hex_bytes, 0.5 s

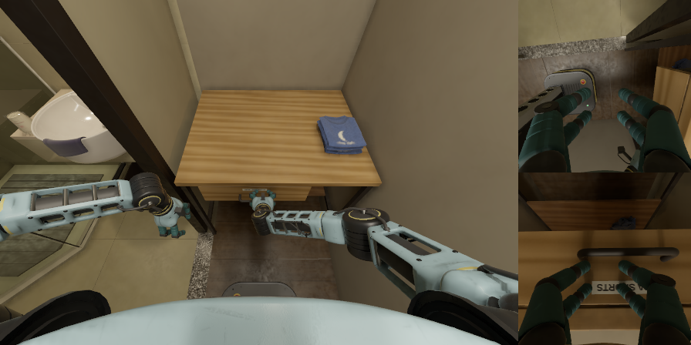R 15 737 387, 0 64 77, -100 0 1, 37, tips 18 -26 131, 19 26 131, -19 26 131, -19 -26 131. L -264 605 214, 0 100 0, 10 0 99, 36, tips 18 26 131, 19 -26 131, -19 -27 131, -19 27 131. Base. Head 0 55. Camera 827, 0 82 57, 100 0 0

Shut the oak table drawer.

7D47FA825800800800ABC8008008008008008008007FF80D800800800800800800800800800AEB800800800800800800800800800800800800800800800800800
